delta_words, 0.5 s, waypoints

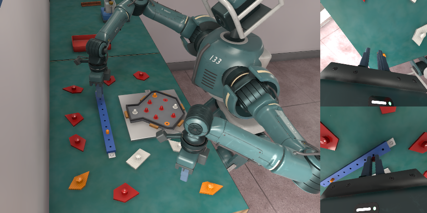R -191 715 910, 0 100 0, 6 0 100, 10. L 129 652 482, 0 100 0, 40 0 92, 22. Base. Camera 762, 5 64 76, 100 -8 0

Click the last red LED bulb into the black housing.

R right 91 up 32 away 4 ccw 1 close 9 L right 0 B500500500
